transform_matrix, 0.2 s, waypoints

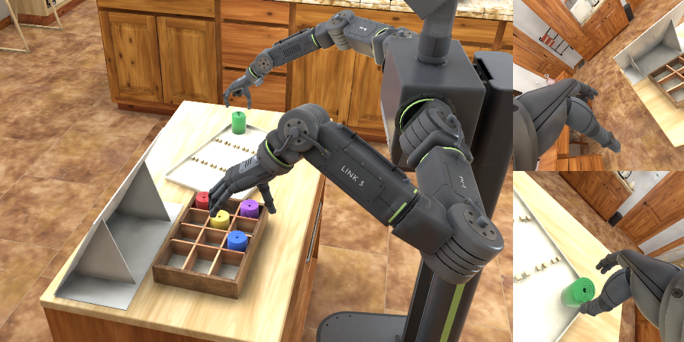R 542 -570 872, 0 0 -100, 99 -16 0, 64, tips 12 1 104, 20 78 105, 6 78 105, -8 34 55, -18 33 50. L 422 399 1193, 0 1 -100, -100 0 0, 81, tips 13 10 103, 18 -89 104, 3 -90 105, -11 -90 102, -24 -88 86. Base. Camera 341 1166 1809, 6 -82 -57, -100 -9 1
right matrix: 0.162 0.987 0.001 0.542 0.987 -0.162 0.001 -0.570 0.001 0.001 -1.000 0.872; gripper: 0.064; thumb: 0.012 0.001 0.104; index: 0.020 0.078 0.105; middle: 0.006 0.078 0.105; ring: -0.008 0.034 0.055; little: -0.018 0.033 0.050
left matrix: -0.001 -1.000 -0.002 0.422 -1.000 0.001 0.006 0.399 -0.006 0.002 -1.000 1.193; gripper: 0.081; thumb: 0.013 0.010 0.103; index: 0.018 -0.089 0.104; middle: 0.003 -0.090 0.105; ring: -0.011 -0.090 0.102; little: -0.024 -0.088 0.086
base: 0.000 0.000 0.000

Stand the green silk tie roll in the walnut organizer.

right matrix: 0.165 0.986 0.001 0.542 0.986 -0.165 0.001 -0.573 0.001 0.001 -1.000 0.868; thumb: 0.013 0.001 0.104; ring: -0.008 0.034 0.056
left matrix: -0.001 -1.000 -0.002 0.422 -1.000 0.001 0.005 0.400 -0.005 0.002 -1.000 1.192
